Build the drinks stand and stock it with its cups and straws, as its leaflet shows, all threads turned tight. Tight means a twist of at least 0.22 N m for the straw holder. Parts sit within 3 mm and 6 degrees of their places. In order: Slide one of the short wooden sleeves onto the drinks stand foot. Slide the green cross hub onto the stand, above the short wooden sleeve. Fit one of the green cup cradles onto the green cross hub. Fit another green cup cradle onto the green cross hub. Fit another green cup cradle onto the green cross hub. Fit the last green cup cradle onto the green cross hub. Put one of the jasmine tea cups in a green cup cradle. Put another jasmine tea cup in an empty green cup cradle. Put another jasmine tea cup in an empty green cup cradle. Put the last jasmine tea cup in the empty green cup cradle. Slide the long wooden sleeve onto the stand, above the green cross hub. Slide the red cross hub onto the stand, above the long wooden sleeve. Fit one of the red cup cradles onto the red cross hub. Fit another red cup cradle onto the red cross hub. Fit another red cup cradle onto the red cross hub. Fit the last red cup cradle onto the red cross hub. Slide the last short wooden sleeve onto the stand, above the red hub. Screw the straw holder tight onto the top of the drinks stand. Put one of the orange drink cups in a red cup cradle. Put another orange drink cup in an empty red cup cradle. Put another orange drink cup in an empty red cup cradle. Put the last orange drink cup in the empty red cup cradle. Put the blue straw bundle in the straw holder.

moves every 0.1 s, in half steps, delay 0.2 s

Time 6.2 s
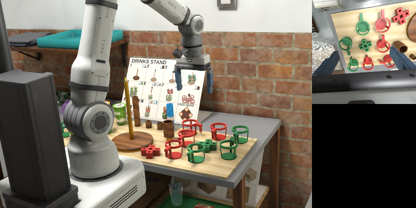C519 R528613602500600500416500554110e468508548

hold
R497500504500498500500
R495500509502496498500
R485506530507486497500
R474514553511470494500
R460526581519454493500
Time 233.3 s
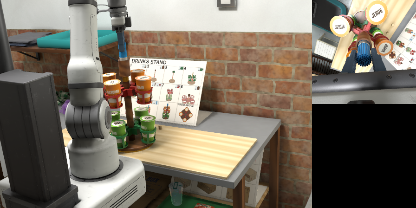C519 R464580646501600501500499600035e450507555

hold
hold
hold
hold
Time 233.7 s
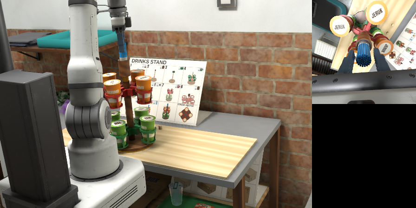C519 R464580646501600501500499600041e450507555

R500492500
R498484500
R498474500
R498466498
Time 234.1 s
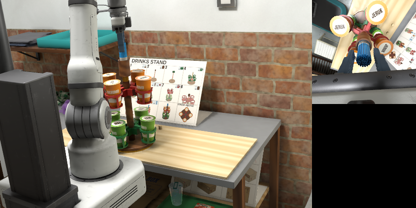C519 R464580646501600501500499600041e450507555

R499446494
R496432483500500500510
R492438460
R485454435500500500540
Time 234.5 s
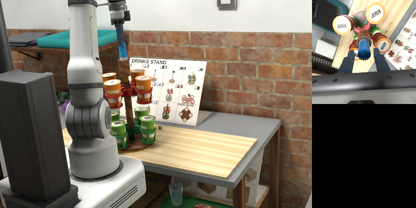C519 R464572646501600501500499600041e450506554

R482466406500500500540
R480470392500500502540
R481476398500500502533
R484482417
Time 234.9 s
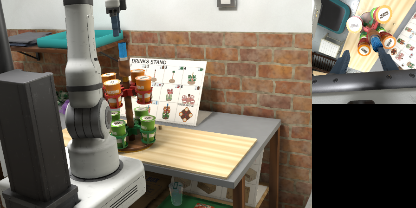C519 R461562634502600501500499600067e448504541

R490488444498500500500
R495492465
R498496484
hold
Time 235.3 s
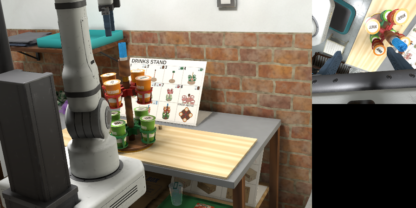C519 R458558616501600501500499600100e446503524

R500500500
hold
hold
hold
